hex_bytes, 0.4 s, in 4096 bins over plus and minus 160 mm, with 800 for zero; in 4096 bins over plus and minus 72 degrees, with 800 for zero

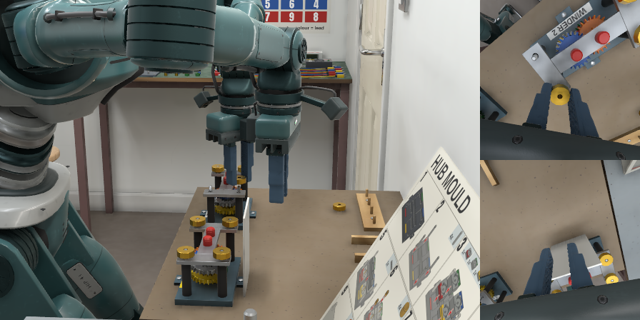R 55 335 970, 0 100 0, -23 0 -97, 21. L -4 386 1204, 0 100 0, 79 -1 61, 23. Base. Camera 485, 0 28 96, 100 1 0

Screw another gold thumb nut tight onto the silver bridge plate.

800800800800800800CF67F67F9853800800800FF8800800800
